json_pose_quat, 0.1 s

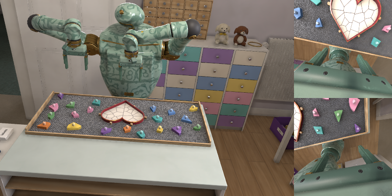R 317 -273 182, -1 0 -100, 0 -100 0, 94. L 355 20 157, 0 0 -100, 0 -100 0, 90. Base. Camera 1533 108 734, -86 1 -51, -3 100 6
{"right": {"position": [0.317, -0.273, 0.182], "rotation": [0.000, 1.000, -0.001, -0.006], "gripper": 0.094}, "left": {"position": [0.355, 0.020, 0.157], "rotation": [0.000, -1.000, 0.000, 0.000], "gripper": 0.090}, "base": [0.000, 0.000, 0.000]}

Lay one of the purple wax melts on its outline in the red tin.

{"right": {"position": [0.324, -0.286, 0.169], "rotation": [-0.002, 1.000, -0.001, -0.002], "gripper": 0.054}, "left": {"position": [0.397, 0.033, 0.148], "rotation": [0.001, -1.000, 0.000, 0.001], "gripper": 0.050}}
